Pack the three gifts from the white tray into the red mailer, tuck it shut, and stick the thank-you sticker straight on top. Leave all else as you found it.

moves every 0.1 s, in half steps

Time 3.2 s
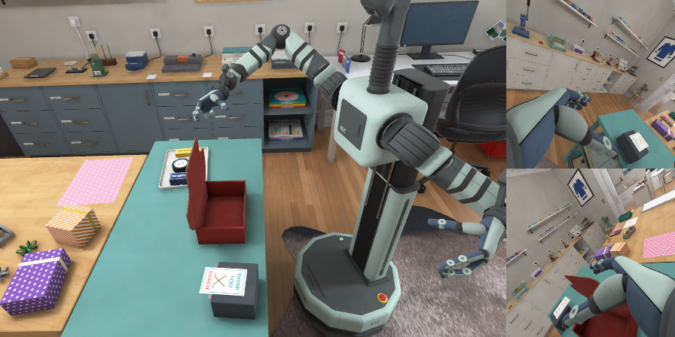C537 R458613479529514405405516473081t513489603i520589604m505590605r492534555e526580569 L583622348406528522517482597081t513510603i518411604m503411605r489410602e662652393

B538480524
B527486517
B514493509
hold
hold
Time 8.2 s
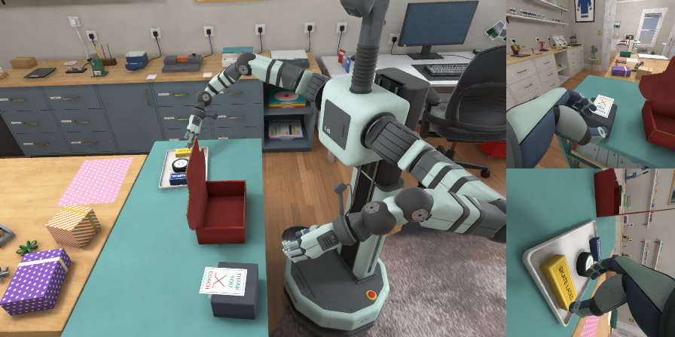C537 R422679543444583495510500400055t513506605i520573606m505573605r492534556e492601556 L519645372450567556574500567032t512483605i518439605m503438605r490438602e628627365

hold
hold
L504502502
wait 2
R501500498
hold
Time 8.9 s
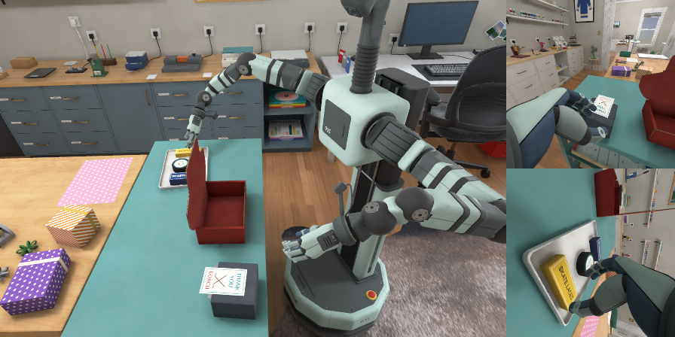C537 R422679543444583495510500400055t513506605i520573606m505573605r492534556e492601556 L519645372451567555575500567032t512483605i518439605m503438605r490438602e628627365

hold
hold
R500510500
R496522498
R493532497
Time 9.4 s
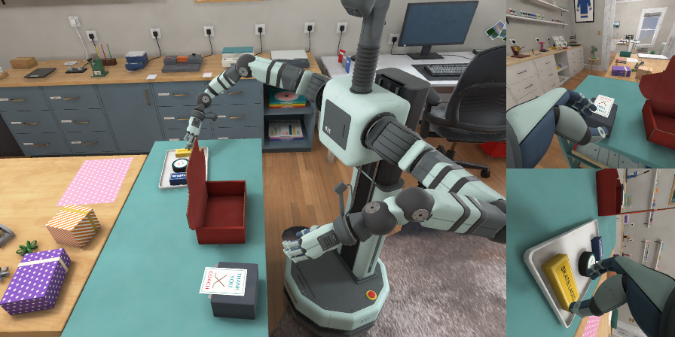C537 R421682542444583495510500400055t513506605i520573606m505573605r492534556e491603556 L519645372451567555575500567032t512483605i518439605m503438605r490438602e628627365

R491536496
R495538498
R500538500
R502528501
R503514499
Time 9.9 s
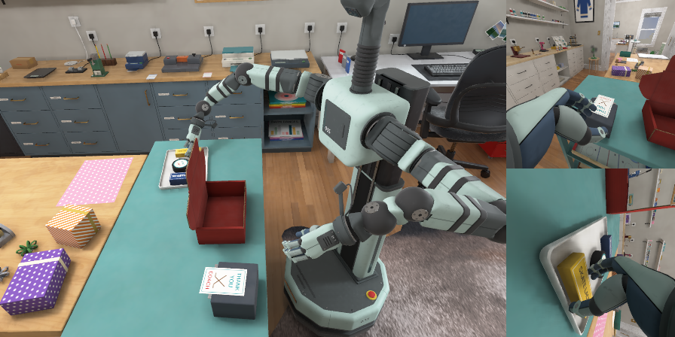C537 R419690542445583495510500400055t513506605i520573606m505573605r492534556e490611556 L519645372451567555575500567032t512483605i518439605m503438605r490438602e628627365

R504504486
R506500472
R505496469
R503494479t501502500
R502496490t500503499
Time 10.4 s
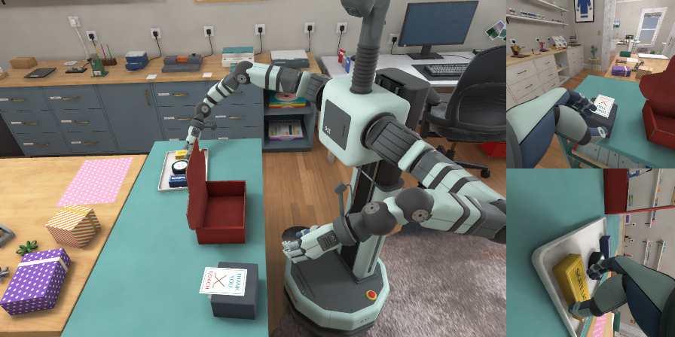C537 R420689536444583495510500400056t513505605i520573606m505573605r492534556e489609553 L519645372451567555575500567032t512483605i518439605m503438605r490438602e628627365

R504502500t500501500
R502510505
R502516510
R500514509
hold
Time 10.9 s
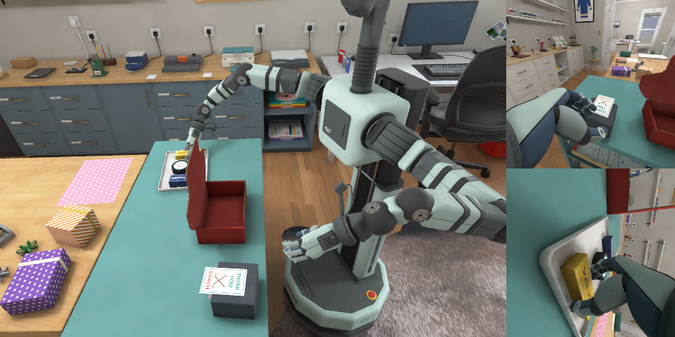C537 R420692537444583495510500400053t512507605i520573606m505573605r492534556e489610553 L519645372451567555575500567032t512483605i518439605m503438605r490438602e628627365

hold
Rt500497499
Rt500499500i500499500m500498500
Rt500503500i500496500m500495500
Rt500505500
Rt500504500i500496500m500495500
Rt500504500i500495500m500495500
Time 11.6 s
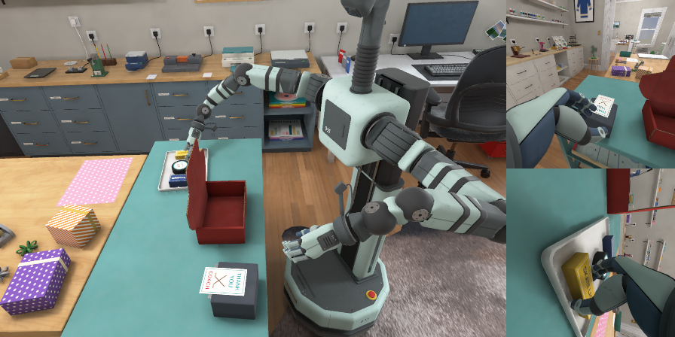C537 R420692537444583495510500400045t512511605i520569606m505568605r492534556e489611553 L519645372451567555575500567032t512483605i518439605m503438605r490438602e628627365

R503500499t500504500i500495500m500495500
Ri500495500m500495500
Rt500504500i500495500m500495500
Rt500499500i500494500m501500500
Rt500501500i500499500m500499500
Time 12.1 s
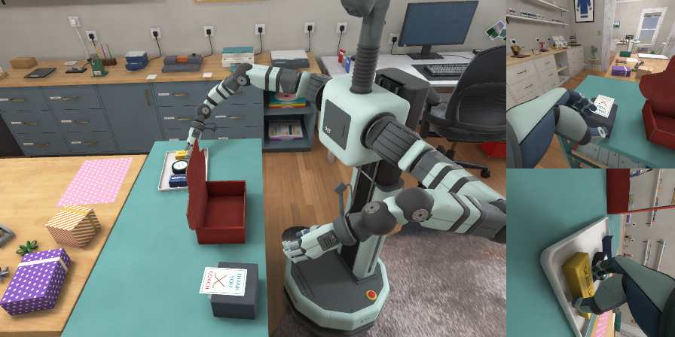C537 R420692537444583495510500400038t512513605i520563606m505563606r492534556e489611553 L519645372451567555575500567032t512483605i518439605m503438605r490438602e628627365

Rt501507499i500498499m500497499r500500499
Rt501513498i499496499m500495499r500500497
R502498501t501515497i499494499m500494498
R502486501t501513498
R503466499t500513498i499492499m499492498r500500498
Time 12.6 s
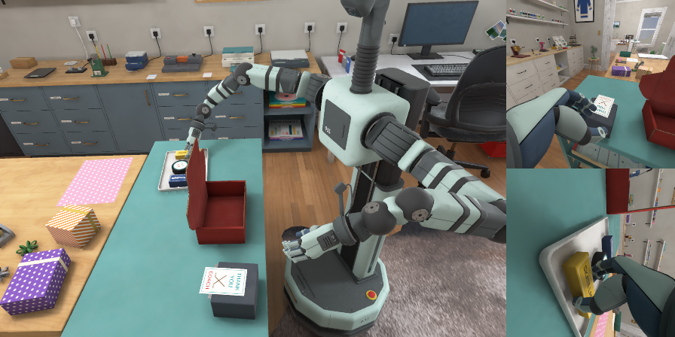C537 R420690537444583495510500400035t513515604i520563605m506563605r492534553e489610553 L519645372451567555575500567032t512483605i518439605m503438605r490438602e628627365

R508434492r500500498
R519414482r500500498
R541426457500502500500
R561452435r500500498
R572470425500502500500
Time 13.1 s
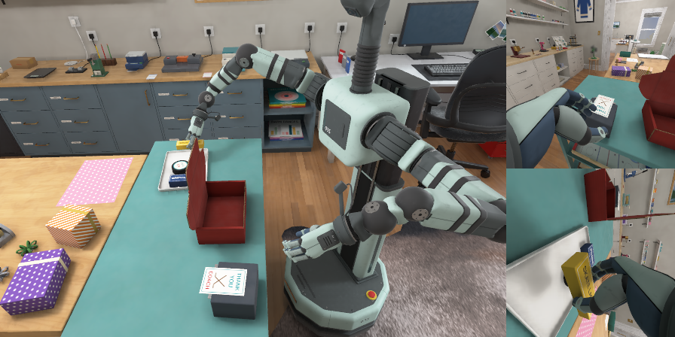C537 R428673529444583495509500400035t512514605i519562606m505562605r492534550e493588544 L519645372451567555575500567032t512483605i518439605m503438605r490438602e628627365

R576480422500504500500
R579484424i500494499m500494499r500501498
R582484427501502498500
R586486429
R587490431498502499500
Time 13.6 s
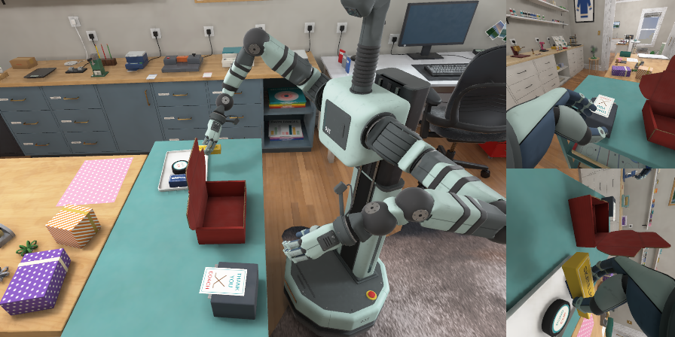C537 R449668508444583497506501400035t512514605i520562606m505562606r492535548e502572526 L519645372451567555575500567032t512483605i518439605m503438605r490438602e628627365

R589492432498504499500m500493498r500501499
R586494433
R580496428501502498500
R567500418
R545508406500502500500e547492422
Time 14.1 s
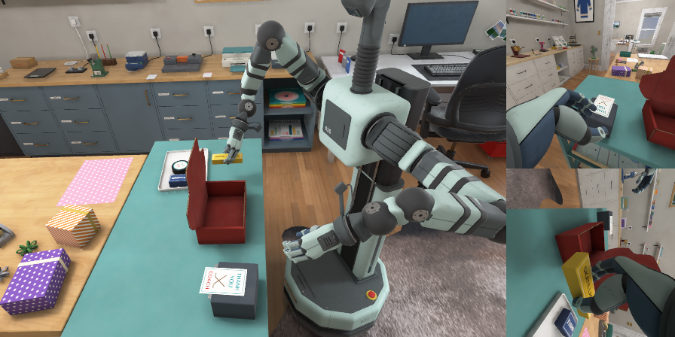C537 R469666491444583499503500400035t512514605i520562606m505562605r492536547e514565509 L519645372451567555575500567032t512483605i518439605m503438605r490438602e628627365

R523514399500504500500e540496439
R496516395e524502460
R479514399498502499500e505508478
R473514412498504499500e489514491
R474512430e481516498
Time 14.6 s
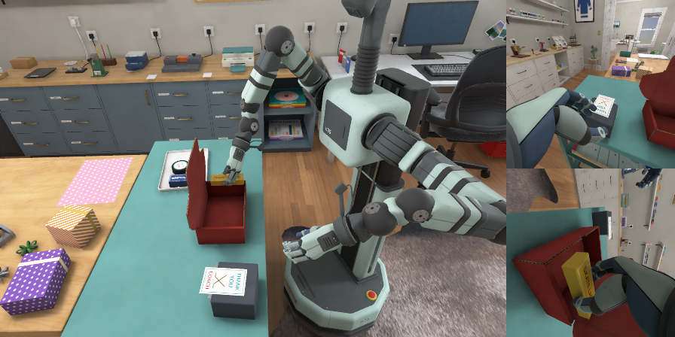C537 R469670461445583500500500400035t512514605i520562606m505562605r492536547e518566499 L519645372451567555575500567032t512483605i518439605m503438605r490438602e628627365

R485508460e487510501
Re496504500
hold
hold
hold
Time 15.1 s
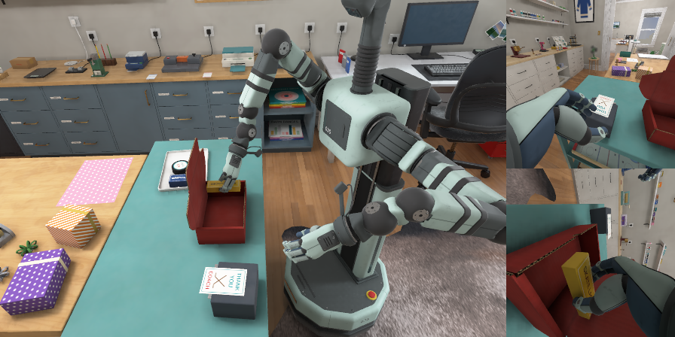C537 R467671456444583500500500400035t512514605i520562606m505562605r492536547e516568499 L519645372451567555575500567032t512483605i518439605m503438605r490438602e628627365

hold
hold
R500502504
hold
R500500504
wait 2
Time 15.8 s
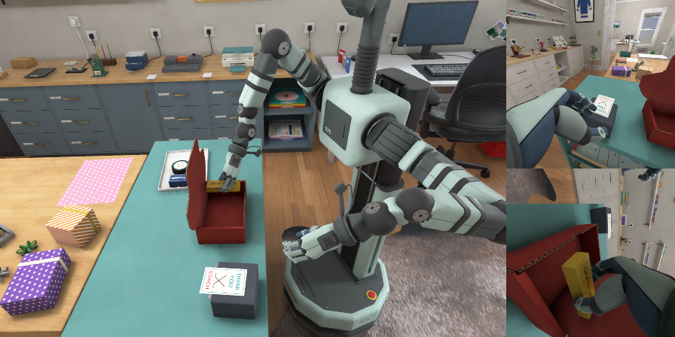C537 R467671456444583500500500400035t512514605i520562606m505562605r492536547e515568500 L519645372451567555575500567032t512483605i518439605m503438605r490438602e628627365

R497518503
R494538504
R494558504
R498568504
R504566502
